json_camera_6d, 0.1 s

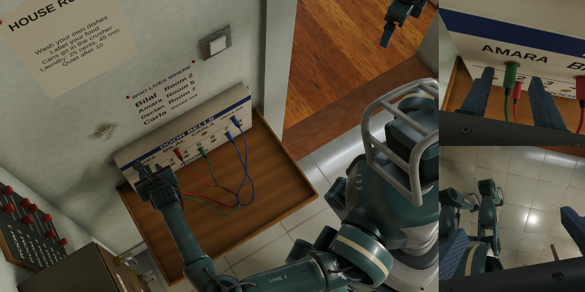R 454 -309 1298, 7 39 92, 57 -77 29, 110. L -201 77 1467, -30 -27 91, 87 -47 15, 42. Base. Camera 1536, -7 -39 -92
{"right": {"position": [0.454, -0.309, 1.298], "rotation": [-0.821, -0.500, 0.276, 0.567, -0.772, 0.288], "gripper": 0.110}, "left": {"position": [-0.201, 0.077, 1.467], "rotation": [-0.390, -0.839, -0.379, 0.870, -0.471, 0.147], "gripper": 0.042}, "base": [0.000, 0.000, 0.000]}

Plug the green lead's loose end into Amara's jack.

{"right": {"position": [0.454, -0.309, 1.298], "rotation": [-0.821, -0.500, 0.275, 0.567, -0.772, 0.288], "gripper": 0.110}, "left": {"position": [-0.186, 0.093, 1.425], "rotation": [-0.390, -0.839, -0.380, 0.870, -0.471, 0.146], "gripper": 0.078}, "base": [0.000, 0.000, 0.000]}
